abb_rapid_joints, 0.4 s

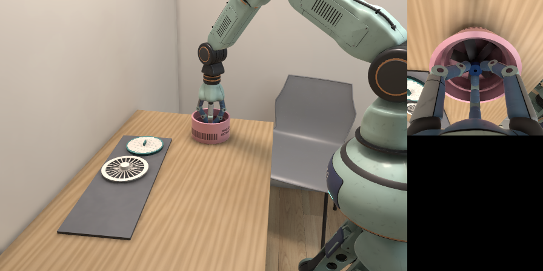R joints 33 51 87 5 38 165, 466 -314 59, 0 0 -100, -92 38 0, 21, tips 0 -18 146, 16 10 146, -16 9 146. Torso joints 308. Base. Camera 283 810 598, 16 -87 -46, -98 -19 1
MoveAbsJ [33.1,50.6,86.9,5.1,37.9,165.4], vmax, fine, tool0;
g_MoveTo 21.0;
Set_thumb [0.0,-18.1,146.0];
Set_index [16.3,9.8,145.7];
Set_middle [-16.0,8.9,146.0];
Set_torso [308.1];
Set_base [0.0,0.0,0.0];

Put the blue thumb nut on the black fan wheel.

MoveAbsJ [33.2,50.5,87.2,4.9,37.6,135.1], vmax, fine, tool0;
g_MoveTo 32.5;
Set_thumb [0.0,-25.5,146.2];
Set_index [22.5,12.7,145.8];
Set_middle [-22.0,12.7,146.3];
Set_base [-0.1,-0.1,0.0];
